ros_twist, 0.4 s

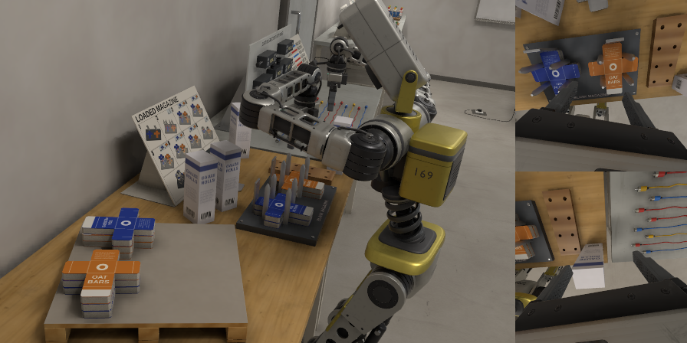R 410 -429 243, 0 0 -100, 40 -92 0, 110. L 350 -71 209, 1 0 -100, -8 -100 0, 82. Base. Camera -298 1323 771, 45 -80 -40, -85 -52 9

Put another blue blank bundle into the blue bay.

right_twist: {linear: {x: 0.000, y: 0.000, z: 0.000}, angular: {x: 0.00, y: 0.00, z: 0.00}}
right_gripper: {position: 0.110}
left_twist: {linear: {x: 0.079, y: 0.209, z: 0.042}, angular: {x: 0.00, y: -0.10, z: 0.25}}
left_gripper: {position: 0.082}
cmd_vel: {linear: {x: 0.000, y: 0.000}, angular: {z: 0.000}}
